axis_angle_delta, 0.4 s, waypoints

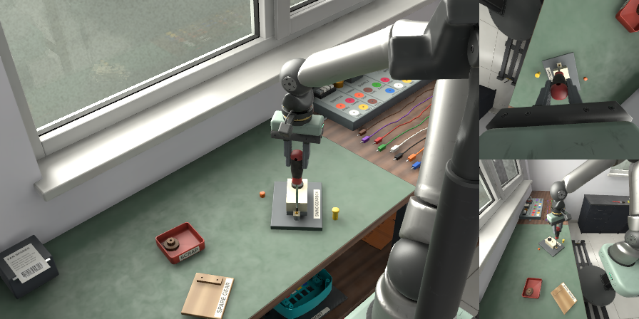R 451 -114 197, -1 2 -100, 84 54 0, 28. Base. Camera -283 645 1026, 62 -49 -61, -66 -75 -6

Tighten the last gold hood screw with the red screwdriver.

position: -0.1 0.0 -0.2; rotation: -0.22 0.92 -0.32 0.1; gripper: 1.9
base: 0.0 0.1 0.0
